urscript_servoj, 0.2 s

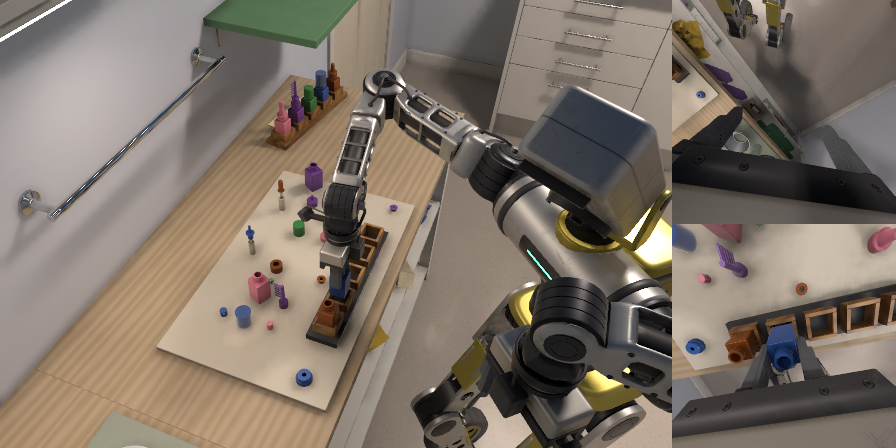R joints 111 69 -119 126 -90 78 97, 345 -274 914, -1 0 -100, -66 -75 1, 35. L joints -13 136 45 106 -40 97 -137, 329 234 1204, 0 0 -100, 0 100 0, 110. Torso joints 395. Base. Camera 640 445 1837, -26 -66 -70, -94 35 1
servoj([1.9319, 1.2004, -2.0808, 2.1967, -1.5629, 1.3634, 1.6896]) # right
rq_move(174) # right
servoj([-0.2203, 2.3741, 0.7809, 1.8511, -0.6936, 1.6857, -2.3891]) # left
rq_move(0) # left
set_torso([0.395])
set_base([0.000, 0.000, 0.0000])

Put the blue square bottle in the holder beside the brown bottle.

servoj([1.9228, 1.1970, -2.0821, 2.1969, -1.5690, 1.3527, 1.6940]) # right
rq_move(199) # right
set_base([0.000, 0.000, 0.0005])
